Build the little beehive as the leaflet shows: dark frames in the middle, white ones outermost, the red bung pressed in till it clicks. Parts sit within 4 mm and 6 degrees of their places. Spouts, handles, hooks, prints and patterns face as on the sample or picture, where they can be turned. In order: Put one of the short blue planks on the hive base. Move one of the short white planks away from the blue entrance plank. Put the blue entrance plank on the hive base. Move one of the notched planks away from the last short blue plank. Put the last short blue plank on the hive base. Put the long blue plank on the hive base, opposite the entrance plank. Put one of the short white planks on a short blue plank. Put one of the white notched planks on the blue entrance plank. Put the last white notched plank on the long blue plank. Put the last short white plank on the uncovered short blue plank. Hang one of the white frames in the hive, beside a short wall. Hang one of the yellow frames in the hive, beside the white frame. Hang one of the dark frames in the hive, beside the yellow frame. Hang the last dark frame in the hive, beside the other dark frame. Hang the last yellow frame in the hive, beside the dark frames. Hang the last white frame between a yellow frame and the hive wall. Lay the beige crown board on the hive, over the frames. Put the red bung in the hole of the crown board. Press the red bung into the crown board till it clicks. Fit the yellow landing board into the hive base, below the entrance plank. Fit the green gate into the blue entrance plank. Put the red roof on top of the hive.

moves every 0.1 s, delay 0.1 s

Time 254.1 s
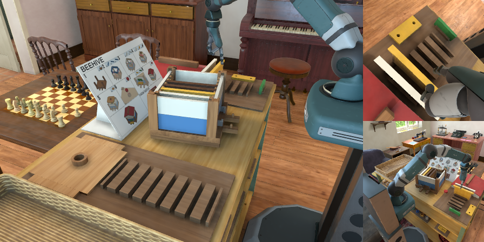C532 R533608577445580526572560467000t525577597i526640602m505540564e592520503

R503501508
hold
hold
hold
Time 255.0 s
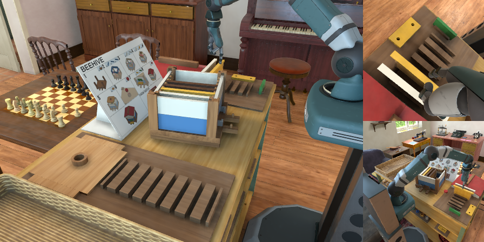C532 R534608580447580528570560462000t531578595i529620616m505540564e592522506

Ri500492504
hold
hold
hold
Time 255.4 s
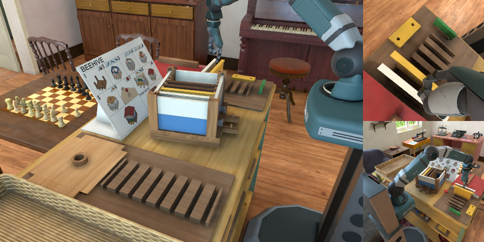C532 R534608580447580528570560462000t532578594i529610621m505540564e592522506

hold
Rt496500500i493505499
Rt493501500i495521488
Ri497517490
Ri500509494
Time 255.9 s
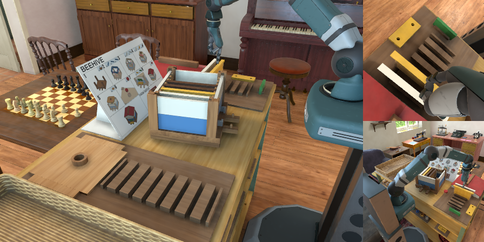C532 R534608580447580528570560462000t526579595i524625614m505540564e592522506

Ri501508493
Ri501508493
Ri501508493
Ri501508493
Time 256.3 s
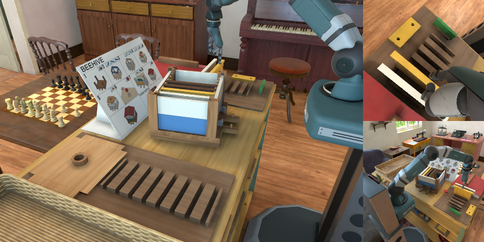C532 R534608580447580528570560462000t525579594i525631610m505540564e592522506

Ri501508493
Ri501507493
Ri500503497
Ri500501498
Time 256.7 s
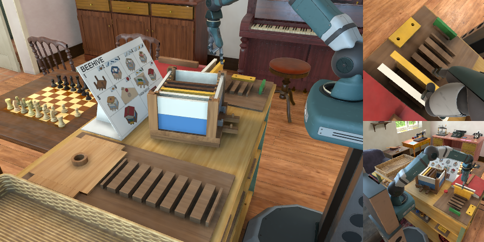C532 R534608580447580528570560462000t525579594i525637604m505540564e592522506

R500502500i500503497
R499509501
R498517501
R498525501i500501499
R499529500
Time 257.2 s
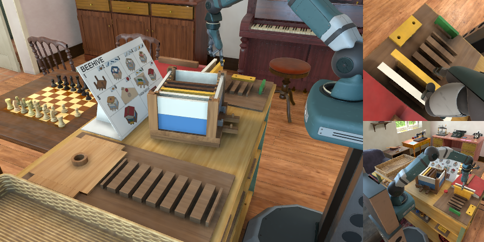C532 R534613580447580528571560462000t525579594i526640602m505540564e591525507

R500525500
R500520499
R501515499
R502511499
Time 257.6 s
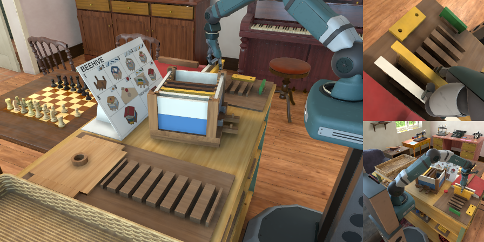C532 R534623580447580528571560462000t525579594i526640602m505540564e589528509

R502505499t499500500
hold
hold
hold
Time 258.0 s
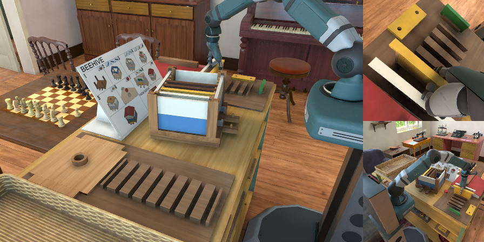C532 R534625580447580528570560462000t525579594i526640602m505540564e589529509

Ri498488511
Ri498489510
Rt499500500i498488510
Ri498486509
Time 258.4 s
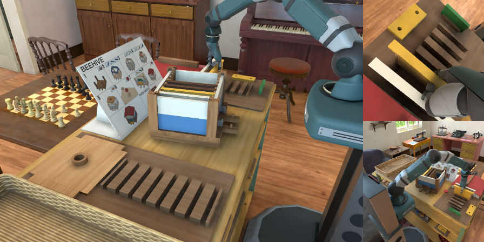C532 R534625580447580528571560462000t525578595i524629611m505540564e589529509

Ri498485509
Ri498484509
hold
Ri499487507
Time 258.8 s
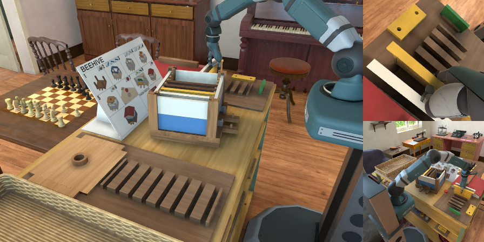C532 R535625580447580528571560462000t524576598i523624615m505540564e589529509

Rt500504496
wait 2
R502497499
R506491497
R506478497
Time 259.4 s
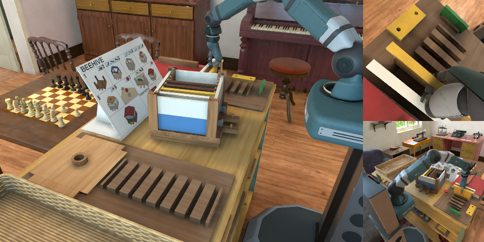C532 R535625580447581527571559462000t524576598i523623616m505540564e590528509

R504464498i499490505
R503455499t500504495
R502450499t501505494i500496502
R501447499
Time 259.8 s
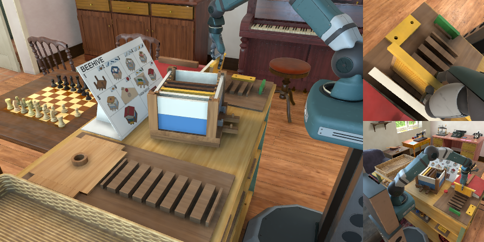C532 R537610579447580528570560463000t524576598i522616619m505540564e594519504

R500449499500499500500
R499457496500494500500
R498468492500488500500
R497482489500483500500
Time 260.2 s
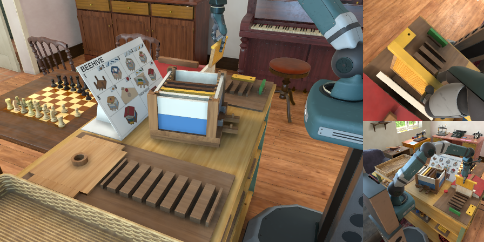C532 R537590577445580525572561467000t524576598i522617619m505540564e597514500

R497491488500481500500
R498497488500480500500
R498497489500480500500
R499497488500481499500
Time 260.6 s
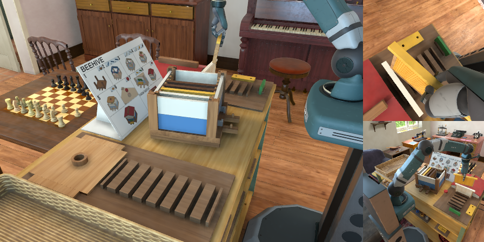C532 R536587572440579509579561489000t524576598i522617619m505540564e598511497

R499497488500481499500
R500497488500480500500
R500498489500480500500
R500497489500481499500
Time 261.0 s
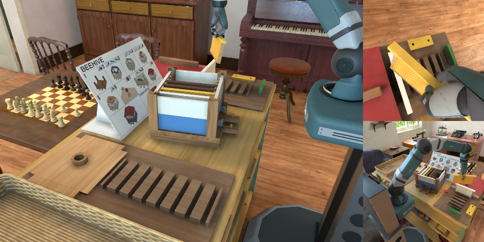C532 R535586566440580492579560512000t524576598i522617619m505540564e599509495

R501497489500481499500
R501497489500481500500
R501498489500481500500
R502498489500480500500
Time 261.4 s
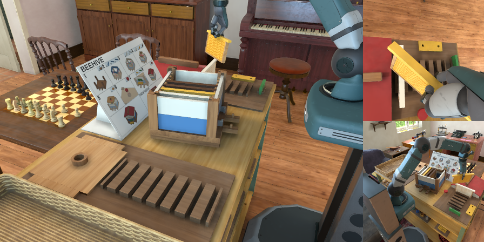C532 R536585561444580477574560531000t524576598i522617619m505540564e600507494

R502497490500480500500
R502497490500481500500
R502497491500481500500
R502497491500481500500
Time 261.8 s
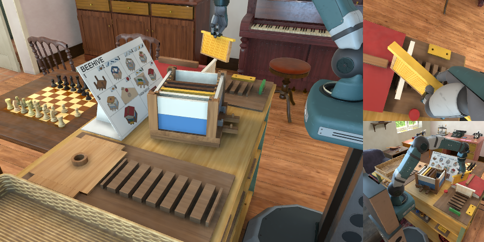C532 R537584556455580461560560553000t524576598i522617619m505540564e601505491

R503497492500481500500
R503497492500480500500
R503497492500480500500
R503497493500481500500
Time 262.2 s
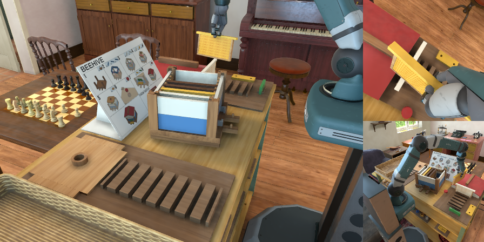C532 R538583552468580449542560568000t524576598i522617619m505540564e602504490

R504497493500481500500
R504497494500481500500
R503497494500481500500
R503497494500480500500
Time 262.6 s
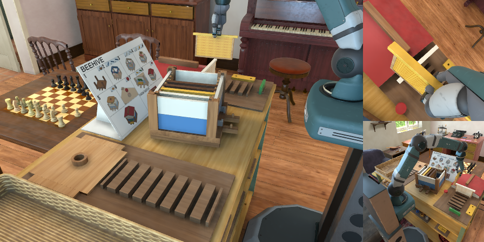C532 R540582549484580442521560577000t524576598i522617619m505540564e602504489

R503498495500480500500
R503498495500481500500
R503497496500481500500
R503497496501481500500
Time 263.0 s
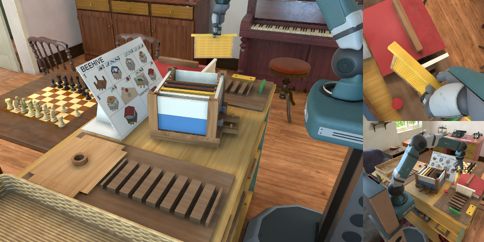C532 R542581546501580440498560580000t524576598i522617619m505540564e602503489

R503497496501481500500
R502497496500480500500
R502497497500480500500
R502498498500481500500
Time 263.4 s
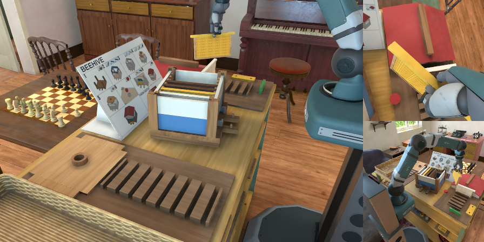C532 R544580545519580443475560576000t524576598i522617619m505540564e602503488

R502497498500481500500
R501497498500481500500
R500498498500481500500
R500498498500481500500
